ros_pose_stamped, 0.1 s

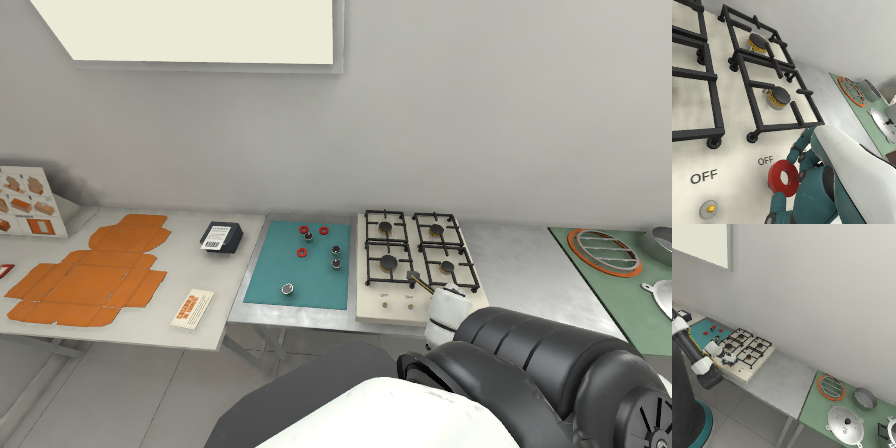R 158 -432 86, 0 0 -100, 26 -97 0, 23, tips 17 21 107, 17 72 107, 6 45 64, -10 43 57, -22 41 52. Base. Head -26 49. Camera 58 -39 760, 59 -28 -75, -44 -90 0
pose: {position: {x: 0.1576, y: -0.4321, z: 0.0856}, orientation: {x: -0.991, y: -0.131, z: 0.001, w: 0.001}}
gripper: {position: 0.0228}
thumb: {thumb_x: 0.0169, thumb_y: 0.0209, thumb_z: 0.1066}
index: {index_x: 0.0166, index_y: 0.0724, index_z: 0.1074}
middle: {middle_x: 0.0062, middle_y: 0.0448, middle_z: 0.0637}
ring: {ring_x: -0.0098, ring_y: 0.0428, ring_z: 0.0567}
little: {little_x: -0.0217, little_y: 0.0414, little_z: 0.0518}
base: {forward: 0.0000, left: 0.0000, turn_left: 0.000}
head: {pan: -0.451, tilt: 0.851}

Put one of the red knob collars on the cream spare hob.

pose: {position: {x: 0.1546, y: -0.4326, z: 0.0827}, orientation: {x: -0.991, y: -0.131, z: 0.006, w: 0.001}}
gripper: {position: 0.0074}
thumb: {thumb_x: 0.0173, thumb_y: 0.0246, thumb_z: 0.1049}
index: {index_x: 0.0167, index_y: 0.0686, index_z: 0.1064}
middle: {middle_x: 0.0062, middle_y: 0.0449, middle_z: 0.0651}
ring: {ring_x: -0.0099, ring_y: 0.0427, ring_z: 0.0575}
little: {little_x: -0.0212, little_y: 0.0414, little_z: 0.0521}
